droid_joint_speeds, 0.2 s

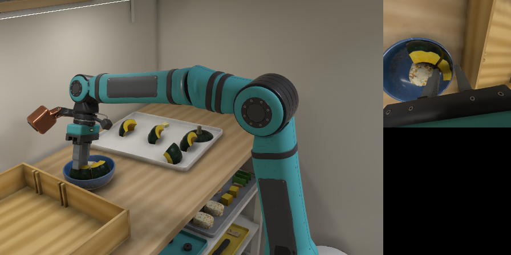R joints -13 8 93 21 84 -18, 686 227 87, -16 33 -93, -44 82 36, 33. Base. Camera -240 724 668, 63 -66 -42, -72 -69 1

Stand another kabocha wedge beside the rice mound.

[0.10, -0.06, -0.16, -0.03, 0.16, 0.21, 0.70, 0.000, 0.000, 0.00]
